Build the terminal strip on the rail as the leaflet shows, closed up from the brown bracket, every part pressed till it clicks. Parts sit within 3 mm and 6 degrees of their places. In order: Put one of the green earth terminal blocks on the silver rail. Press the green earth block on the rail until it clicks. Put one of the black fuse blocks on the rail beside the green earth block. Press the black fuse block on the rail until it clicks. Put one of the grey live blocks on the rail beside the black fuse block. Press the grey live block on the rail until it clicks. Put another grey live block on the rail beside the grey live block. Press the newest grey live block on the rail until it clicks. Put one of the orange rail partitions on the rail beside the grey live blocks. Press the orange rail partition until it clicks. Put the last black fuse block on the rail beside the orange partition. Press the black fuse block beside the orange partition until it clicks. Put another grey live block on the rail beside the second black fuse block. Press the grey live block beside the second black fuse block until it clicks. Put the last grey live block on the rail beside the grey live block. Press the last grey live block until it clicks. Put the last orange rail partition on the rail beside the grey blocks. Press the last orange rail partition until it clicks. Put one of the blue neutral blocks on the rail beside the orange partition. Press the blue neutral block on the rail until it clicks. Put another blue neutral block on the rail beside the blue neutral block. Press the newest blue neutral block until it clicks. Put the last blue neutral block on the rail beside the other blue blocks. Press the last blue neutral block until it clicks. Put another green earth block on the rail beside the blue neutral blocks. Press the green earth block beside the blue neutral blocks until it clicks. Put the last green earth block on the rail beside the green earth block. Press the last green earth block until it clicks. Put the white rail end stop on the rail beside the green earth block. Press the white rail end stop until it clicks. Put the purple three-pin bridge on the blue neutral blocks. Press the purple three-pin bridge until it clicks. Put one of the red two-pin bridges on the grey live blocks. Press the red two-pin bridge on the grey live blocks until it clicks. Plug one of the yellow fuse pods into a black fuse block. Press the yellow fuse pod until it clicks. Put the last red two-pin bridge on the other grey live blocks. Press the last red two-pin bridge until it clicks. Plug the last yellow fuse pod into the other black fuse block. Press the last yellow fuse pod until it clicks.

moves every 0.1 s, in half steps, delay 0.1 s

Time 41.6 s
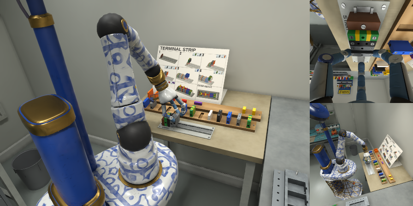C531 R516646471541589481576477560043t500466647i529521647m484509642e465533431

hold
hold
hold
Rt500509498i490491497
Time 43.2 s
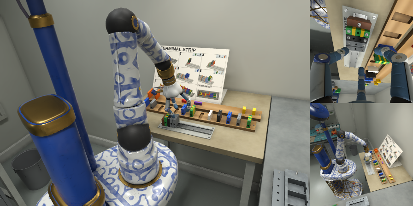C531 R519642477519598499566488574068t500458647i537522647m464521646e477529423

R510510522514478527500i500499500
R505518511509486518500
R501528504
R500528500
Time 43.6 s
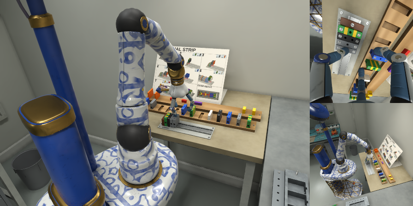C531 R520644481505600506560492580068t500458647i537521647m464521646e482530424

R500530500
hold
Rt500497502
hold
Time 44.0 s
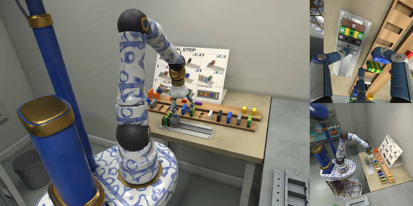C531 R520645480503600504560495580067t500460645i537521647m464521646e483531427

R501526502t500496503
R501520502t500492503i502502500m497502500
R498492509t500485503i507504500m492505500
R493464519506502492500t500480503i509505500m491505500
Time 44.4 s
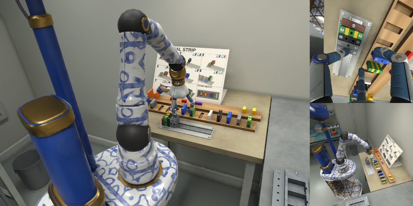C531 R520645480503600504560495580070t500458646i538522647m462522646e483531427

R480460545504508491500e471498500
R465476574499514490500t500498499m496502500
R459494595495516489500t500504499
R457496598495518489500t500505499
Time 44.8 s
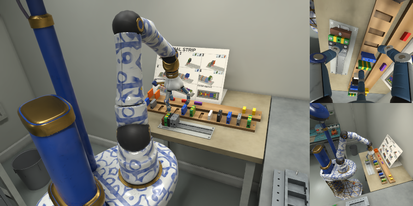C531 R515639492509600503565492576092t500443647i546526647m454526646e478532428

R457498598495518491500
R457500598495518491500
R458500599495518491500t500501500
R457500598495516491500
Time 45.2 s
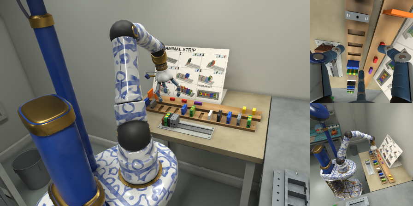C531 R505638516517599496575490566090t500446647i546526647m454526646e470545448

R459504595495516491500
R463508588497516490500
R472514568498512494500
R482514545499508496500
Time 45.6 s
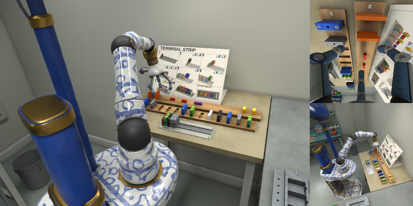C531 R497640532522597491581487558090t500447647i546526647m454526646e467558459

R492510521
hold
hold
R502498499
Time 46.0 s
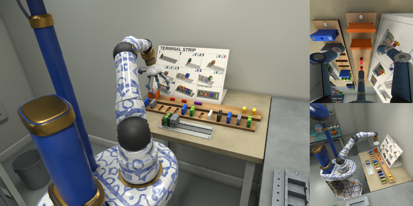C531 R496641536523597490582487556090t500447647i546526647m454526646e467565464

hold
hold
R500512500t500505500i495497500m505497500
R500524500499500498500t500511500i490495500m510494500
R499524498t500512500i490494500m511494500
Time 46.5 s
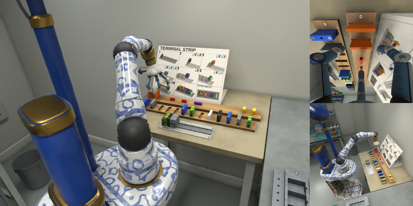C531 R496642536523597490582487556088t500448647i545526647m455526646e467565465

R499516498t500512500i490494500m510494500
Rt500512500i490494500m510494500
Rt500502500i500499500m510494500
Rt500498499i501499499m510494500
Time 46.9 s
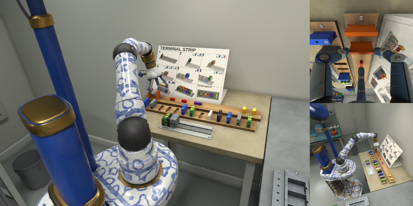C531 R496646536523597490582486556063t500461647i535521647m467519647e466566465

R502498499t500505498i494494498m503499499
R502480499t500511498i487491497m505497497
R499456498t500515497i483490496m508496496
R500428494i485489496m507496497
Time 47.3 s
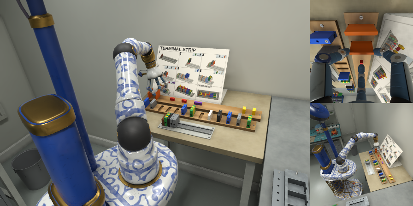C531 R496644536523597490582486556056t500461646i534522646m475514645e466566465

R504410486i488486496
R512404469i491484496
R519410449i491483496
R525430428500500500500
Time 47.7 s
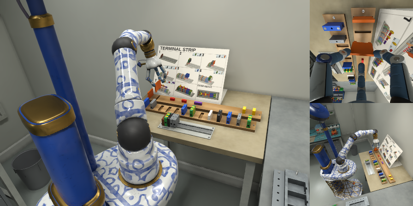C531 R497625531523597490582486556049t500463647i530524646m482511643e467554457

R531454412e494426427
R537474404
R538490400
R539498397i491482496
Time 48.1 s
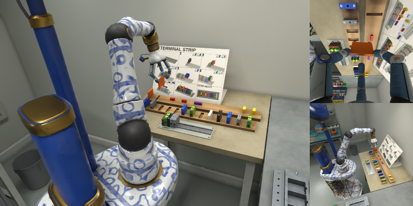C531 R503616515523597491582486556049t500462647i531524646m482511643e467542444

R539500397
R539500397
R539500397
R539500397
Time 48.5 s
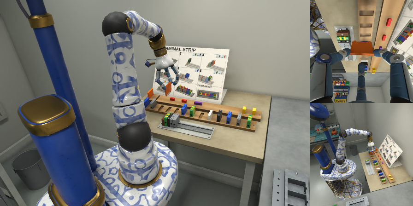C531 R512616494523597491582486556049t500462647i532523647m482511643e470531427

R538508402
R533538418
R525568437
R516588462
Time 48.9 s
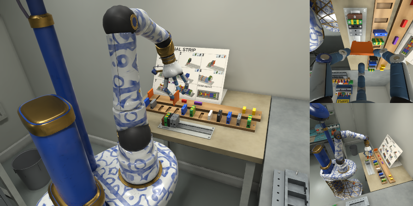C531 R520622472523597491582486556049t500462647i532522647m482511643e476526412

R509590481i491483495
R504574493
R501552496
R499526498
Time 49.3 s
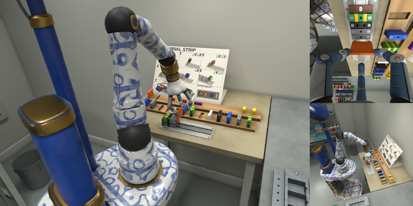C531 R522638468523597490582487556050t500462647i533522647m482511643e475528419

hold
hold
hold
R496506501
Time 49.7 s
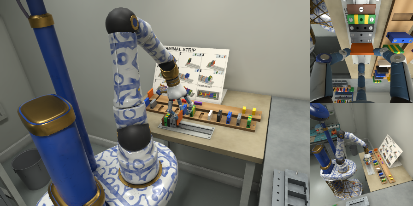C531 R522641468523597490582486556050t500462647i534522647m482511643e475529421

R490514503499500498500
R490514503
R494512502498498499500e487506514
R496512501
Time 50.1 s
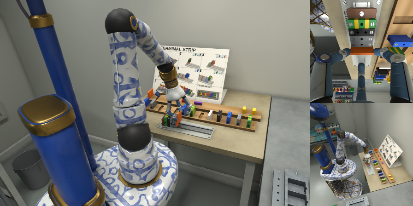C531 R520643468524597489582486556050t500462647i534522647m482511643e474529423

R498512501500500500500
R500508500
hold
hold
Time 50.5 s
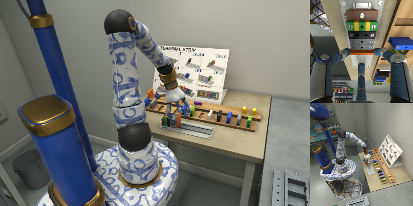C531 R520645469524596489581486556050t500462647i534522646m482511643e473530425

R500498500t500506499i494492499
R500496500t500500499i499500500
Rt500499500i501500500m499501500
Rt500499500i501500500m498501500
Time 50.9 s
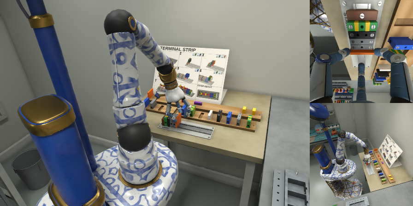C531 R520645469524596489581486556051t500461646i534523647m482511643e473530425

Rt500498500i502500500m497502500
R500498500500498500500t500498500i502501500m497502500
R499486502504488507500t500492500i508503500m487507503
R498474509508478514500t500494500i507502500m483509503
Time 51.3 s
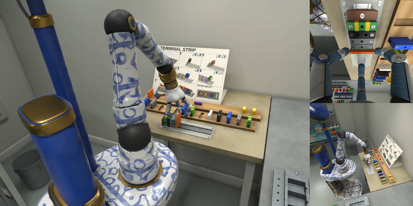C531 R520645469524597490581486558057t500458647i537523647m479513643e473530425

R510472528511470518500t500497500i504500500m485509503
R523480550511468518500i499499500m490506502
R523494550512468519500i498498500m495503501
R514508535512470519500
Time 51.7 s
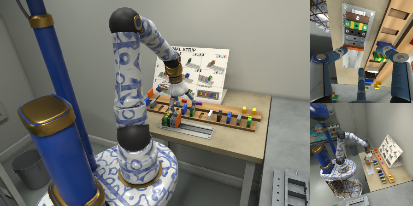C531 R522640476513599501568491573076t500454647i541524647m462522647e478529421

R507520517508480512500
R502528508
R498528501
R500528500
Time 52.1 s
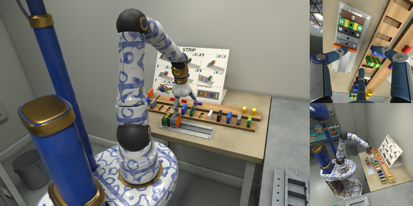C531 R524643480504600505559493580075t500455646i540523647m461523647e482531425

R501528502
Rt500498502
Rt500498503
Rt500497503
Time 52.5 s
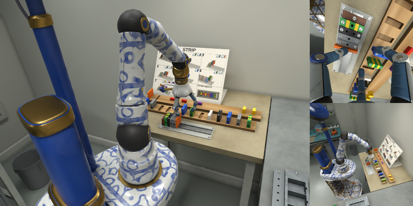C531 R523644479502600503559496580074t500456645i540523647m461523647e483532427

R501518502t500494504i502501500m497502500
R507494502509502493500t500491503i503502500m496502500
R516470499507504490500t500491503
R546472493501510483500t500493501
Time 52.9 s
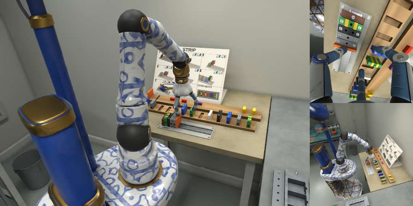C531 R524642480504600504560495580082t500450648i542524647m458524647e482531426

R576488489496518478500t500500499
R595506489491522477500t500503498
R599508488491522476500
R598508486491522476500
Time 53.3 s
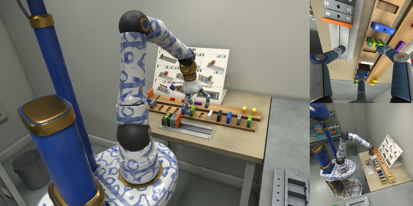C531 R544640477520598497569488571083t500450647i543525647m457525647e484534431

R596508487489522476500e504534559
R594510488489522476500
R589508491490520478500
R571506492493516481500
